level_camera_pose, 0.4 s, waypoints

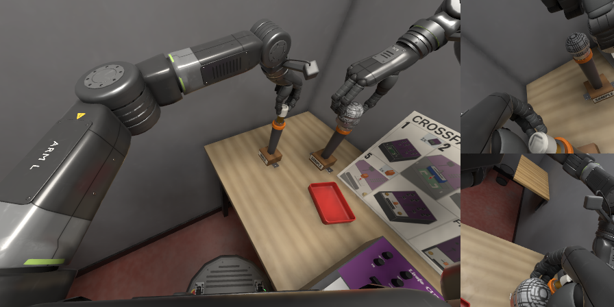R 302 245 348, 0 100 0, -99 0 -11, 43, tips 15 18 124, 24 76 125, 6 76 125, -10 43 56, -22 42 51. L 170 311 451, 0 100 0, -78 0 -62, 22, tips 15 -26 125, 24 -63 125, 6 -63 125, -10 -43 56, -22 -42 51. Base. Head -2 49. Camera 564, 0 76 64, 100 0 0
R576561337500600500401500489043t500500500i500500500m500500500r500500500l500500500 L543578363500600500422500438022t500500500i500500500m500500500r500500500l500500500 B500500500 E500500

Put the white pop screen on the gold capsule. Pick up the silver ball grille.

R576561337500600500401500489028t501513498i499493499m500494499 L543580363500600500422500438008t501487497i499507498m500506498l501501501 E499500
